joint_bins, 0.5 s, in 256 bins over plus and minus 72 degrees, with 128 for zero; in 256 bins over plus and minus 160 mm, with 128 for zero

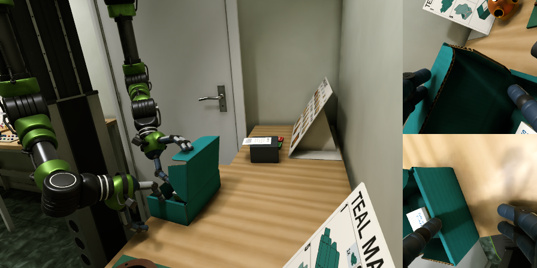R joints 21 -9 79 74 -85 68, 411 -156 857, 22 51 -83, -26 -79 -55, 67, tips 0 -43 145, 12 41 147, -12 41 146. L joints -44 -14 99 2 -49 43, 456 -63 961, 90 -27 -35, -43 -35 -83, 94, tips 0 55 145, 12 -54 147, -12 -58 146. Torso joints 792. Base. Camera 857 -548 1247, -51 80 -31, 86 50 -13

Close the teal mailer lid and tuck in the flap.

128 128 128 128 128 128 105 128 128 128 128 128 128 128 128 128 158 137 140 183 77 128 228 128 135 128 128 122 128 128 121 129 128 128 128 128
